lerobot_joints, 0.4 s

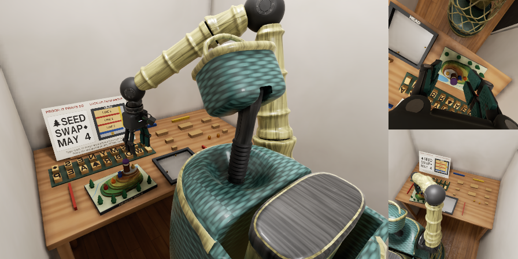R joints 163 6 43 119 -20 -53 38, 505 66 238, -1 0 -100, -25 97 0, 60. Torso joints 517. Base. Camera -219 348 740, 69 -54 -49, -59 -80 5
{"j1.pos": 162.6, "j2.pos": 5.5, "j3.pos": 42.5, "j4.pos": 119.4, "j5.pos": -19.5, "j6.pos": -52.9, "j7.pos": 38.2, "grip.pos": 53, "t1.pos": 516.6, "forward.pos": 0.0, "left.pos": 0.0, "turn_left.pos": 0.0}

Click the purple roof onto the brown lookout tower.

{"done": true}
